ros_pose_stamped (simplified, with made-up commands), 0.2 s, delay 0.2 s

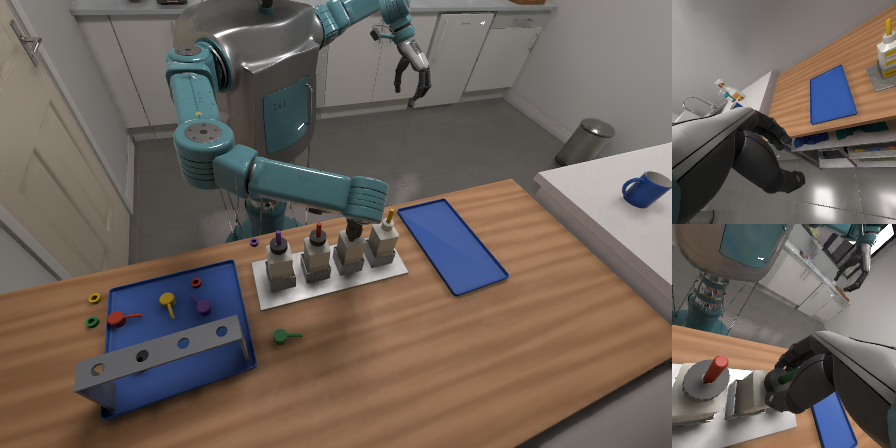R 525 -224 154, -1 0 -100, -32 95 1, 32, tips 15 22 125, 24 69 126, 7 69 126. L 401 238 278, 0 0 -100, -100 1 0, 46, tips 15 -16 124, 23 -77 125, 6 -77 126. Base. Camera 719 -676 710, -32 59 -75, 82 57 10
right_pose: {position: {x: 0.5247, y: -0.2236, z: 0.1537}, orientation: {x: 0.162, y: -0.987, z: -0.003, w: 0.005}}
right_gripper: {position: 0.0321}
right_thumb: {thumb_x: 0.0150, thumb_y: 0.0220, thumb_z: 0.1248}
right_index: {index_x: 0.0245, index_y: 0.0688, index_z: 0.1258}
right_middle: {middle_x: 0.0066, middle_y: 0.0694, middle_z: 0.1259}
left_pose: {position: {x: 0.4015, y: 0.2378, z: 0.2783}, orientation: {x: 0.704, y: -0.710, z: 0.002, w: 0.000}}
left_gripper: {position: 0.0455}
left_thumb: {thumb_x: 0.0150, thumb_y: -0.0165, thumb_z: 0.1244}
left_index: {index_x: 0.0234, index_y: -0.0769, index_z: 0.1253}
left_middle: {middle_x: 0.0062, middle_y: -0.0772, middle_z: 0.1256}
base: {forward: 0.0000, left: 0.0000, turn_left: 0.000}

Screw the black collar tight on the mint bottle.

right_pose: {position: {x: 0.5250, y: -0.2241, z: 0.1530}, orientation: {x: 0.101, y: -0.995, z: 0.003, w: 0.004}}
right_gripper: {position: 0.0154}
right_thumb: {thumb_x: 0.0162, thumb_y: 0.0382, thumb_z: 0.1211}
right_index: {index_x: 0.0229, index_y: 0.0622, index_z: 0.1242}
right_middle: {middle_x: 0.0065, middle_y: 0.0623, middle_z: 0.1230}
left_pose: {position: {x: 0.4013, y: 0.2377, z: 0.2782}, orientation: {x: 0.704, y: -0.710, z: 0.002, w: 0.000}}
left_gripper: {position: 0.0452}
left_thumb: {thumb_x: 0.0152, thumb_y: -0.0162, thumb_z: 0.1244}
left_index: {index_x: 0.0234, index_y: -0.0771, index_z: 0.1254}
left_middle: {middle_x: 0.0062, middle_y: -0.0772, middle_z: 0.1255}
base: {forward: 0.0001, left: 0.0001, turn_left: 0.000}
